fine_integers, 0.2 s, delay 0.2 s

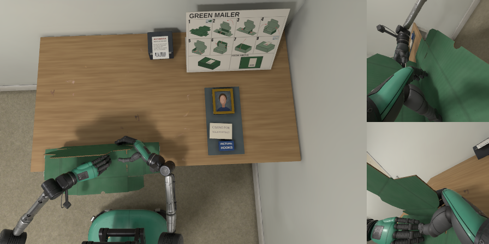R 586 -83 888, -15 97 -21, 98 17 10, 55, tips 15 13 124, 21 87 125, 4 80 124, -12 81 121, -28 82 109. L 535 40 815, 52 1 -85, -9 100 -5, 96, tips 15 14 122, 21 -103 125, 4 -107 125, -13 -107 122, -28 -104 102. Base. Camera 526 -355 1928, 18 0 -98, 0 -100 0
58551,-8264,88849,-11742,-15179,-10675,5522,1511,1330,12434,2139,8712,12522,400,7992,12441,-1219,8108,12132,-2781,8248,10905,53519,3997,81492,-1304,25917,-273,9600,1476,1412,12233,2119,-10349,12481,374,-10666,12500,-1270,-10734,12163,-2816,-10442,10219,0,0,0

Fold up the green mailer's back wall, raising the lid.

55976,-8231,87442,-11142,-17190,-11774,5021,1522,1364,12387,2137,8023,12521,397,7652,12380,-1186,7846,12087,-2797,8324,10904,53457,4206,80342,-1373,26060,-173,8759,2752,458,12503,2397,-9101,12766,380,-10669,12496,-1282,-10742,12166,-2811,-10440,10220,-6,-2,-2
